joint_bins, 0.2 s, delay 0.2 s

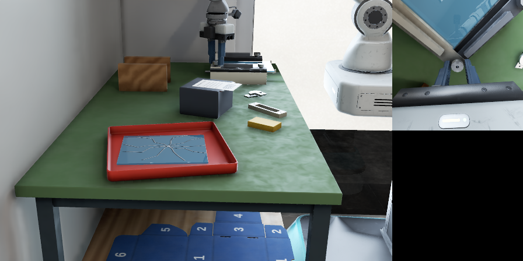R joints 6 27 116 0 37 -57, 526 -50 76, -1 0 -100, -78 63 1, 28. Torso joints 484. Base. Camera 435 1506 402, 9 -93 -34, -99 -10 0

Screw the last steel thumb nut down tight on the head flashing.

128 129 127 129 128 36 66 128 128 128 128
